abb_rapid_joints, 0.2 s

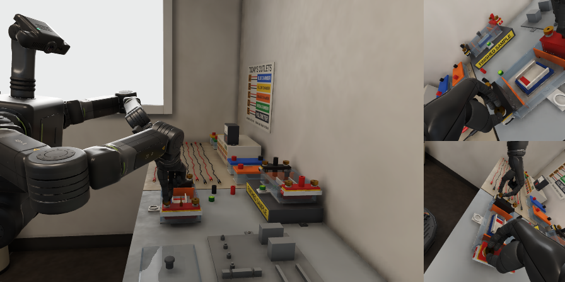R joints 89 49 -80 107 103 -62 -28, 451 -113 99, 0 -1 -100, 15 99 -1, 10, tips 15 33 124, 23 56 124, 6 59 125, -10 40 66, -22 39 60. L joints 107 48 -102 128 56 -73 80, 449 135 99, 0 1 -100, -99 13 0, 10, tips 15 -33 124, 23 -57 124, 6 -59 125, -10 -40 66, -21 -39 60. Torso joints 220. Base. Camera 452 -1005 442, 14 97 -19, 99 -14 3
T_ROB_R: MoveAbsJ [88.7,49.1,-80.1,106.5,102.6,-62.3,-27.9], vmax, fine, tool0;
T_ROB_R: g_MoveTo 9.6;
T_ROB_R: Set_thumb [15.0,33.3,124.5];
T_ROB_R: Set_index [23.2,56.5,124.3];
T_ROB_R: Set_middle [6.3,59.2,124.6];
T_ROB_R: Set_ring [-9.8,40.3,66.2];
T_ROB_R: Set_little [-21.7,39.3,59.7];
T_ROB_L: MoveAbsJ [107.1,47.8,-102.4,128.0,56.3,-73.2,80.0], vmax, fine, tool0;
T_ROB_L: g_MoveTo 10.1;
T_ROB_L: Set_thumb [14.5,-33.2,124.3];
T_ROB_L: Set_index [22.8,-57.1,124.3];
T_ROB_L: Set_middle [6.1,-59.5,124.6];
T_ROB_L: Set_ring [-9.7,-40.1,65.8];
T_ROB_L: Set_little [-21.5,-39.0,59.7];
Set_torso [220.2];
Set_base [0.0,0.0,0.0];

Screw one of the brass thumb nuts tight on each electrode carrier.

T_ROB_R: MoveAbsJ [90.7,52.6,-83.7,116.8,82.8,-56.3,8.0], vmax, fine, tool0;
T_ROB_R: g_MoveTo 15.1;
T_ROB_R: Set_thumb [15.0,33.6,124.1];
T_ROB_R: Set_index [24.2,65.5,126.3];
T_ROB_R: Set_middle [6.3,62.2,126.6];
T_ROB_R: Set_ring [-9.9,39.6,65.6];
T_ROB_R: Set_little [-21.4,39.8,59.6];
T_ROB_L: MoveAbsJ [107.6,54.3,-103.7,125.2,65.5,-55.3,48.3], vmax, fine, tool0;
T_ROB_L: g_MoveTo 15.6;
T_ROB_L: Set_thumb [14.5,-33.0,124.4];
T_ROB_L: Set_index [24.8,-65.1,126.3];
T_ROB_L: Set_middle [6.2,-62.7,126.2];
T_ROB_L: Set_ring [-9.7,-40.4,66.6];
T_ROB_L: Set_little [-21.3,-39.1,59.7];
Set_torso [218.4];
Set_base [0.2,-0.1,0.0];
